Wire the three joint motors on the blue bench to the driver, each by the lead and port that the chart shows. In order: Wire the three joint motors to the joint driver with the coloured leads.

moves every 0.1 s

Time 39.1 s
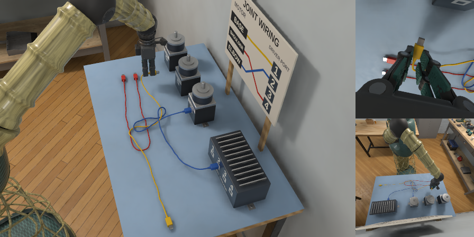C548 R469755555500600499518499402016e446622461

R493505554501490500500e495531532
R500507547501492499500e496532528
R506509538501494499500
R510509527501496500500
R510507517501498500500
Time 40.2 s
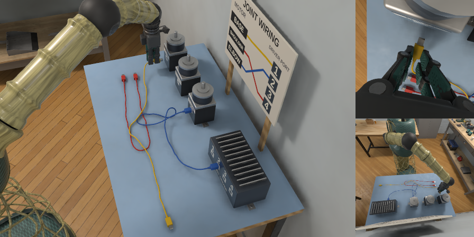C548 R473759577500600500530500405016e445642477

R501500501
R502500502
R503500503
R503500504
R503500504
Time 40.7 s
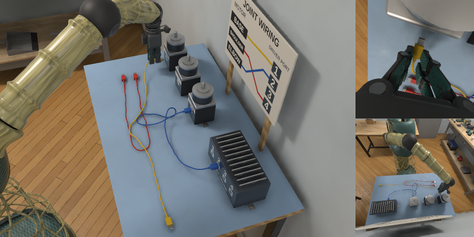C548 R474759579500600500530500405016e445644477

R503501504
R504501504
R504501505
R504500504
R504500502500500499500
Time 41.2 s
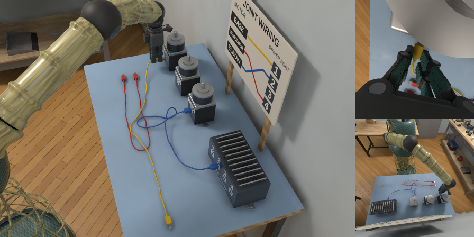C548 R476760581500600500530500405016e445647479

R505499502
R505500502
R505500502
R507499502
R507499502
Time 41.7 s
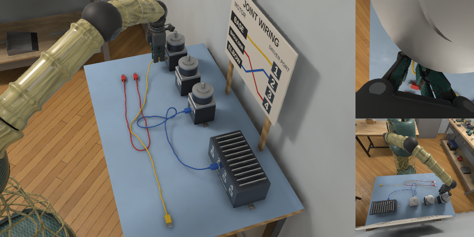C548 R479760582500600500530500405016e445649480

R507499502
R508499503
R510500503
R508499502
hold
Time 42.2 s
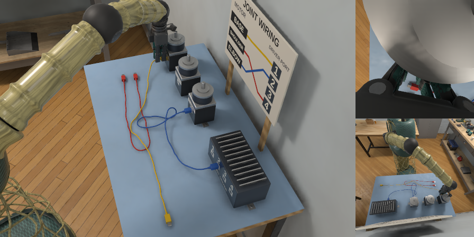C548 R480760582499600499530499405016e446651480

hold
R502500501
R498500500
R497500499
hold
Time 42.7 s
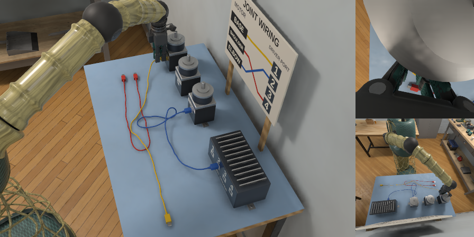C548 R480760582501600500530500405016e445649480

R498499499
hold
R499499500500500500500
hold
hold
R499499500
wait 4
R499499500500500500517
hold
hold
